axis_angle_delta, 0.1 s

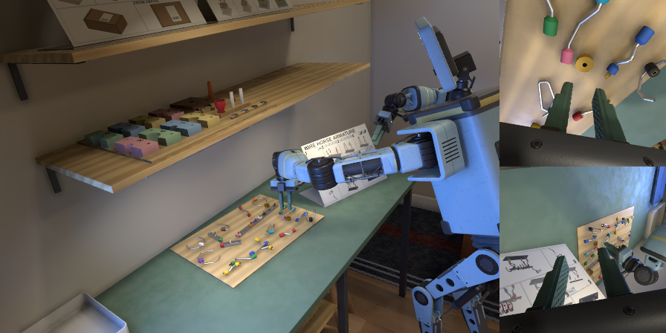R 423 65 285, -12 74 -67, -36 59 72, 36. L 526 498 79, -22 17 -96, -83 -56 9, 25. Base. Camera -671 1300 916, 81 -44 -40, -52 -85 -12

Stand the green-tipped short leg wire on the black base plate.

right position: -0.1 0.0 0.0; rotation: 0.01 -0.99 0.13 0.1
left position: -0.1 0.0 0.1; rotation: 0.15 -0.99 0.06 0.1
base: 4.1 -0.4 -1.5
